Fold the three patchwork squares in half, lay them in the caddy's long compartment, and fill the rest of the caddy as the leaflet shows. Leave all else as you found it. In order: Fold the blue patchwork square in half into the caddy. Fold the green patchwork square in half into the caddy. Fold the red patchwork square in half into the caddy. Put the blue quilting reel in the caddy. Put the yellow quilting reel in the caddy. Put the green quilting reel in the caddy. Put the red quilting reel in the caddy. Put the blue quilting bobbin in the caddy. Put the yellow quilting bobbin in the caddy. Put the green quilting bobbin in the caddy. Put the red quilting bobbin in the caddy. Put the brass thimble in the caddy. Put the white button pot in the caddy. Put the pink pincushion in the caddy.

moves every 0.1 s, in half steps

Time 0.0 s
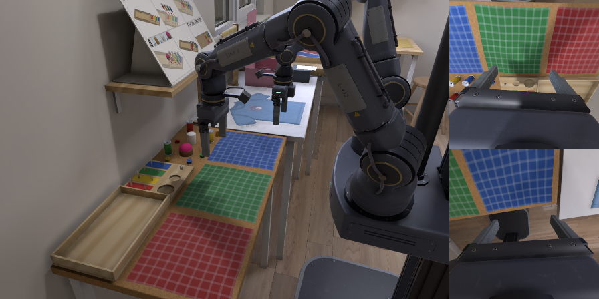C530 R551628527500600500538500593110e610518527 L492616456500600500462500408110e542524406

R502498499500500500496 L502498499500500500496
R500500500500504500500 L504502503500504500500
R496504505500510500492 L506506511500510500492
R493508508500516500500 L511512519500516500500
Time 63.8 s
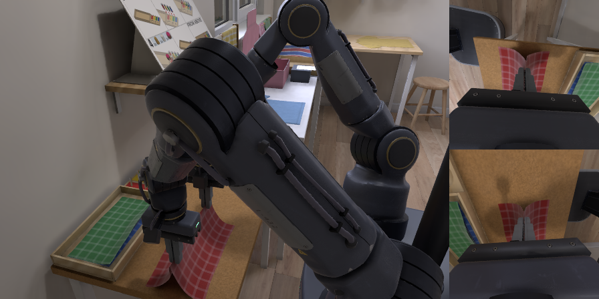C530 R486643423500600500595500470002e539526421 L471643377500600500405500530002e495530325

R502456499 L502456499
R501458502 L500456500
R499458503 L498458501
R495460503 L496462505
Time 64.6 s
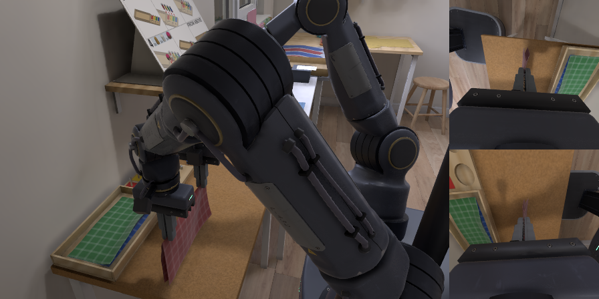C530 R483628424500600500595500470002e546522421 L469628378500600500405500530002e500526320

R476478511504500507500 L474478512502500508500
R471482514502500508500 L473482513502500508500
R467484516502500508500 L467486516502500508500
R465488519502500508500 L464490517502500508500
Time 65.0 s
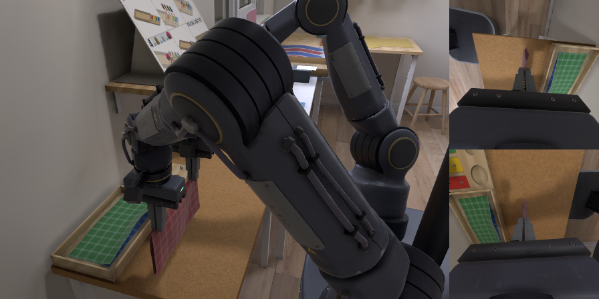C530 R477624427494600502595506470002e546522421 L462624381494600502405494530002e500526321

R462490518502500508500 L462490518503500510500
R460494519503500510500 L462492518503500510500
R460494519503500510500 L462492518503500510500
R460494519502500508500 L461494517502500508500
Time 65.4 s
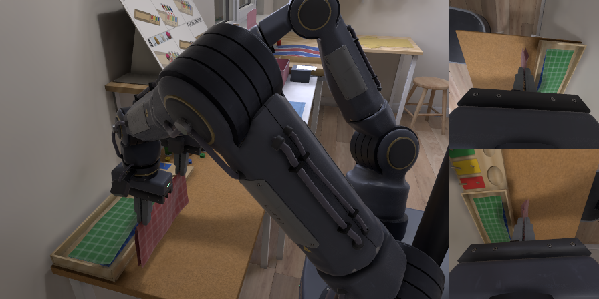C530 R470623431489599504595512470002e542524422 L455622384489599503405489530002e498527324

R461494517502500508500 L459494518502500508500
R460496515505500509500 L459496518502500508500
R459496518505500509500 L459496518503500510500
R459496518502500508500 L460496515503500510500
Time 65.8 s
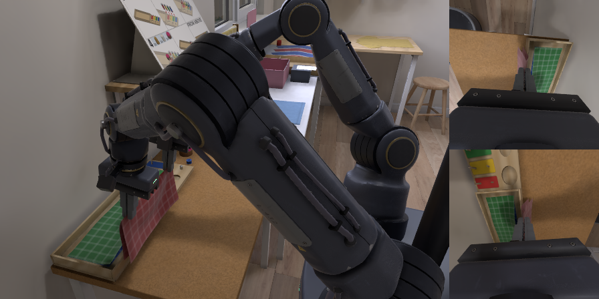C530 R461622434484598506594517470002e538527422 L446622388484599505406483530002e495530327

R460498515502500508500 L460498515504500507500
R459498513502500508500 L458498514504500507500
R459500513503500510500 L458500514503500510500
R458500514503500510500 L459500513503500510500
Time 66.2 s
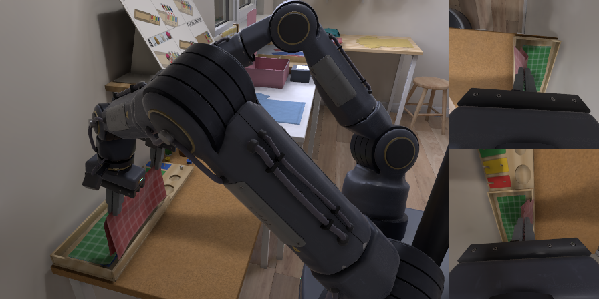C530 R451622438478597507593524471002e534530423 L436621392478597507407476530002e493533330

R459500513502500508500 L459500513502500508500
R458500514502500508500 L458500511502500508500
R458502514502500508500 L458502514502500508500
R458502514503500510500 L458502514503500510500
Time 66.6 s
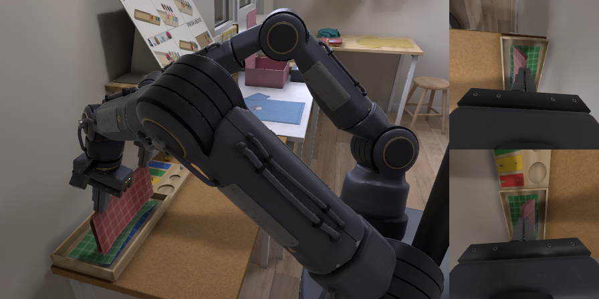C530 R442622441472596509591529471002e529535423 L427622394472596509409471529002e490536333

R459502513503500510500 L458502514503500510500
R459500513502500508500 L458500511503500510500
R459500513504500507500 L459500513502500508500
R459502513504500507500 L459500513504498507500
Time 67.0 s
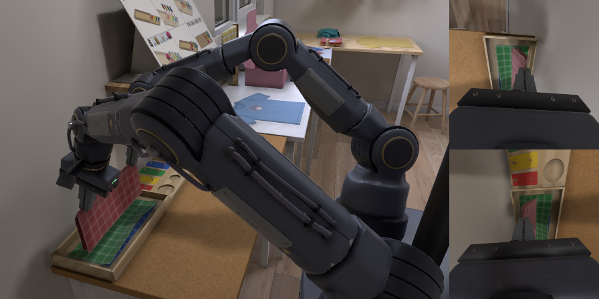C530 R433623444467594511589535472002e525540424 L418622397467594510411465529002e487541336

R462500514502500508500 L463500511504500507500
R466500512502500508500 L465500510502500508500
R469500510502500508500 L469500510502500508500
R473500508 L473500508
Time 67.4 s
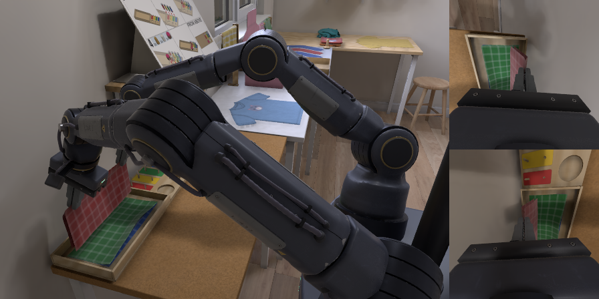C530 R426623446463592512588539472002e521545424 L411623400463592512412461528002e484545339

R477500508501500506500 L477498508500500504500
R483500507 L482500505500500504500
R487498505502500504500 L489500504
L492498502502500504500
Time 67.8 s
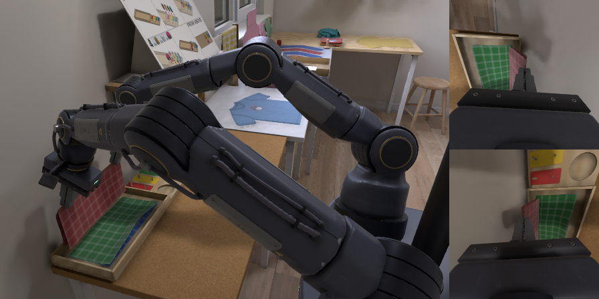C530 R421624448460591513587542472002e519549425 L406623401460591512413458528002e483548340

hold
hold
hold
hold
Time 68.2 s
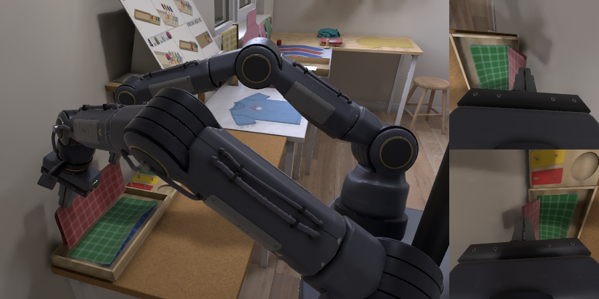C530 R420624448460591513586542473002e518549425 L405623401459590513414457527002e483548340

hold
hold
hold
hold
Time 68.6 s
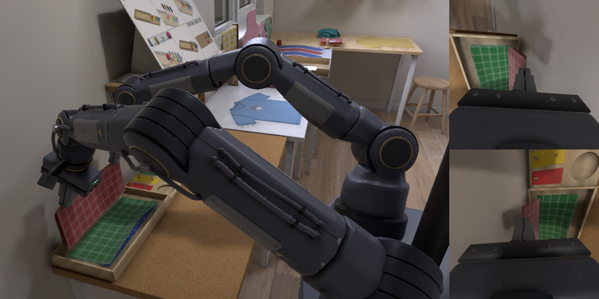C530 R420624448460591513586542473002e518549425 L405623401459590513414457527002e483548340

hold
hold
hold
hold
R500502500 L502502499
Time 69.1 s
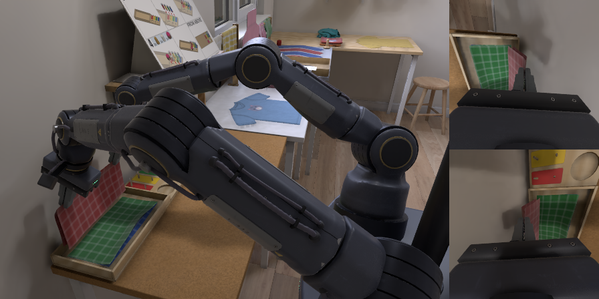C530 R420624448460591513586542473002e518549425 L405623401459590513414457527002e483548340

R500506500 L502506499
R500512500 L500510500
R500514500 L500514500
R500518500 L498516501
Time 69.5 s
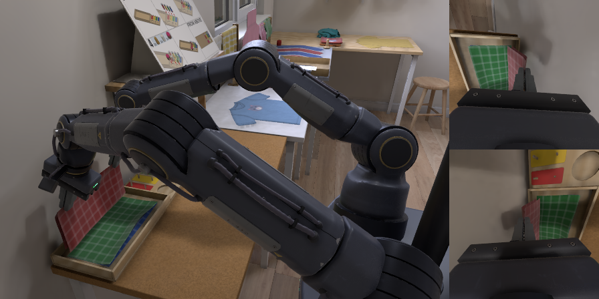C530 R420626448460591513586542473002e518550425 L405626402459590513414457527002e482549341

R498520501 L498520501
R501522502 L500520500
R504522500 L504522498
R510520497 L509522495
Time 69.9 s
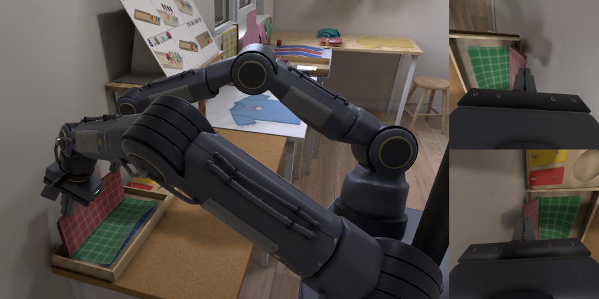C530 R420631448460591513586542473002e516552425 L405631402459590513414457527002e481551342

R513518495 L513520495
R518516495 L518516495
R522516495 L521516493
R524516494 L523516492
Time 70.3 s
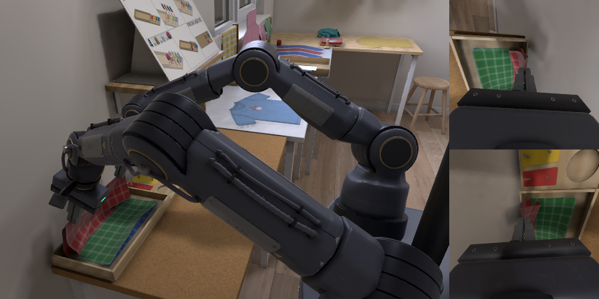C530 R423635447460591513586542473002e517550425 L408634401459590513414457527002e482550341

R521516493 L523516492499500498500
R521516493 L523516492
R521516493 L521516493
R524516494 L521516493
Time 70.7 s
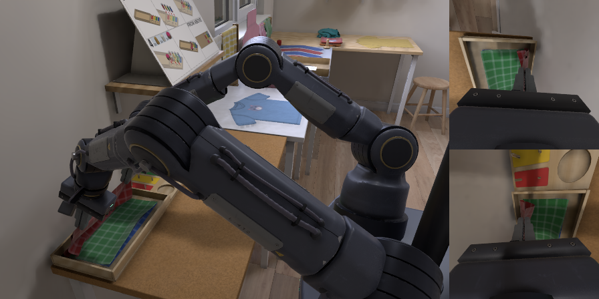C530 R427639445460591513586542473002e519548424 L412639399460591513413458527002e483548341

R524516494 L524516494
R524516494499500498500 L524516494
R521516493 L521514493
R523516492 L521516493499500498500
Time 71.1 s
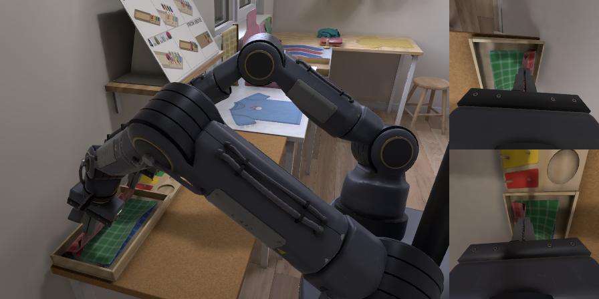C530 R431642444460591513587542472002e520547424 L416642398460591513414458528002e484546341

R523516492 L523516492
R523516492499500498500 L523516492
R521516493 L521516493
R521518493 L521520493499500498500
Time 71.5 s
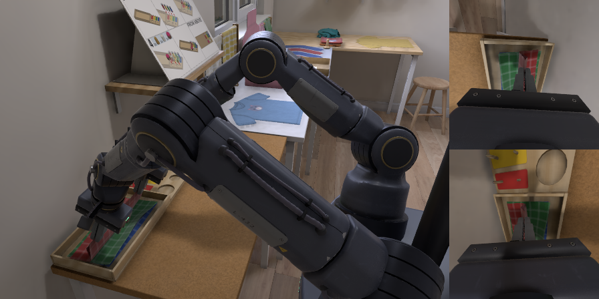C530 R436646443461591512587541472002e520545423 L421646396461591512413459528002e485545341

R519518494501500497500e500502504 L521518493
R519518494 L521518493499500498500
R522518495 L521518493499500498500
R522518495499500498500 L519520494
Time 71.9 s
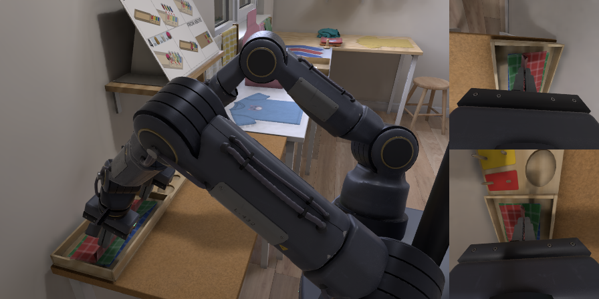C530 R440650442462592512588540472002e520545423 L425650395462592512412460528002e486545342

R519518494 L521520493501500497500
R518518495499500498500 L519518494
R518516495 L515514494499500498500
R516514496499500498500 L513514495
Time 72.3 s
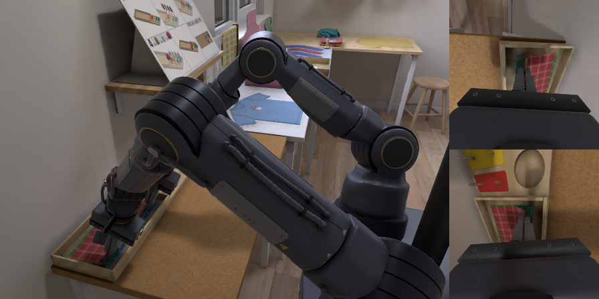C530 R443654440464592512588538472002e520545423 L428654394464592512412462528002e486545343

R511512496 L513512495499500498500
R510510497 L511508496
R510506497 L510506497
R508502498
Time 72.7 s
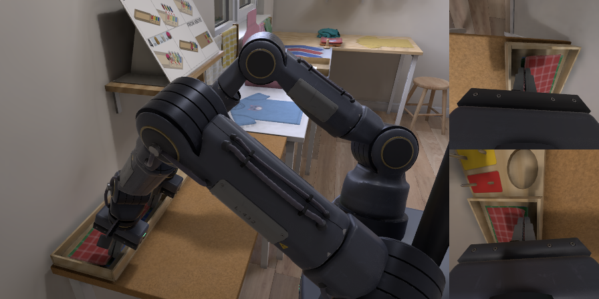C530 R445656440464593511588538472002e520546423 L430656393464593511412463528002e486545344

hold
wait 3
R500498500500500500511 L502498499500500500511
hold
hold
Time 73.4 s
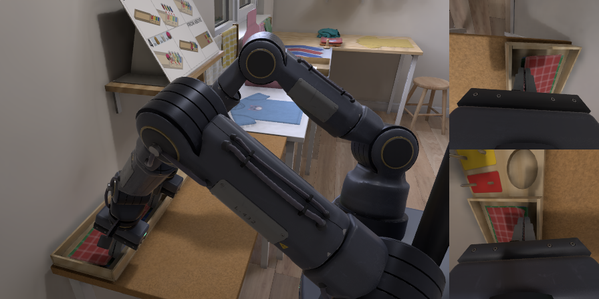C530 R445656440464593511588538472002e520546423 L430656393464593511412463528002e486546344

hold
hold
hold
R504498498 L503496501
R506490499 L506486499
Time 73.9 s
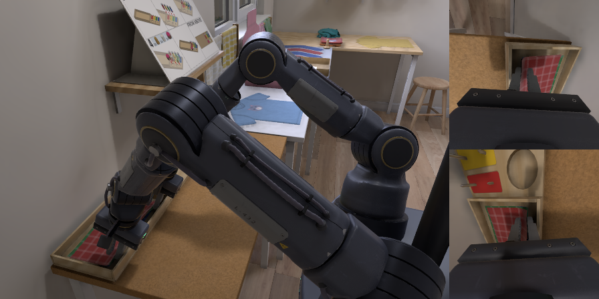C530 R445656440464593511588538472013e520546423 L430656393464593511412463528013e486545344

R508480498 L511474496
R511470496 L516462496
R515466494 L519456494500500500507
R518458495 L521448493
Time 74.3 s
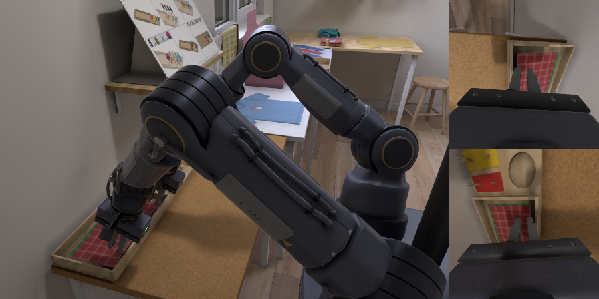C530 R447651439464593511588538472013e523542422 L433649393464593512412463528013e489540341

R521452493500500500507 L523444492498502501513
R527450492 L525446495497508504500
R535448492499500498513 L524450498495516507512
R545454494499500494500 L522460499491522509500
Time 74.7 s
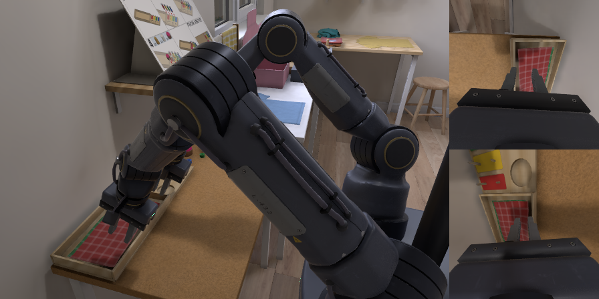C530 R452641438464593511588537472023e530534421 L437638392463592512414461534033e495533337

R553462494498500492510 L519466501490528510506
R560468492497500490500 L518472504489532513500
R563472495497500490507 L516474505489532513507
R565474494497500490500 L518474504489530513500
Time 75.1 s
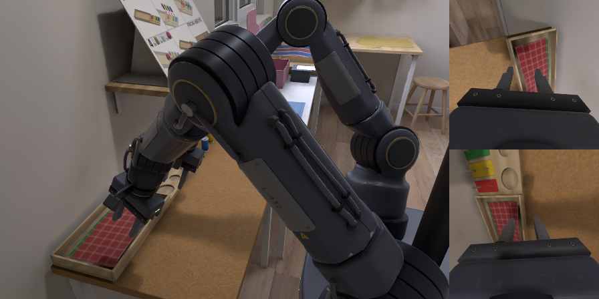C530 R464634437470595509591531472040e539526422 L441632393458590513428457554046e499529335

R568474495497502490506 L518472504489530513500
R568474495496500489500 L518472504489532513500
R567474498497500490500 L518474504491532512500
R565474503497500490500 L519474506491532512500
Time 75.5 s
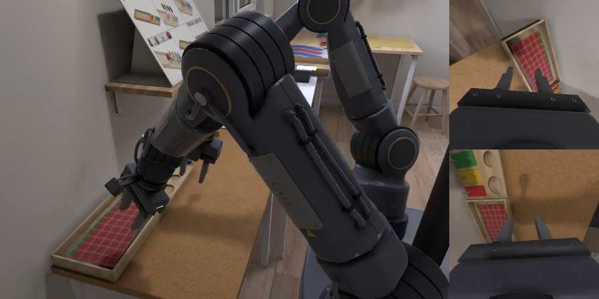C530 R477629436477597507592524471046e549520423 L444627393453587517446457572046e503525332

R561474508498500492500 L519474506489530513500
R559474516499500494500 L518476508489530513500
R558474523499500494500 L517478511487530514500
R556474527 L518482515488528516500
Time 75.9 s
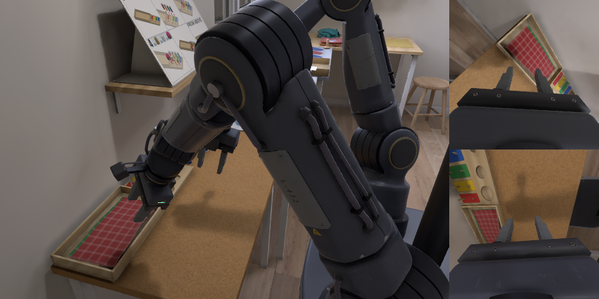C530 R488625438481598506593520470046e560516426 L447623395450584520464458584046e506523330

R556472531500500496500 L517482518488528516500
R556472531500500496500 L517484518488528516500
R556472531498500496500 L516484521486530517500
R556474531498500496500 L516486521486530517500
